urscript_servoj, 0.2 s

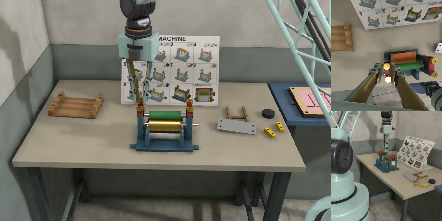R joints 47 37 98 0 45 58, 576 -574 978, 0 0 -100, -97 25 0, 22. Torso joints 98. Base. Camera 468 509 1627, 1 -84 -55, -100 -2 1
servoj([0.8118, 0.6473, 1.7083, 0.0039, 0.7851, 1.0075])
rq_move(223)
set_torso([0.098])
set_base([0.000, 0.000, 0.0000])

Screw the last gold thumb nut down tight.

servoj([0.8109, 0.6465, 1.7102, 0.0037, 0.7840, 1.0159])
rq_move(208)
set_base([0.000, 0.000, 0.0001])
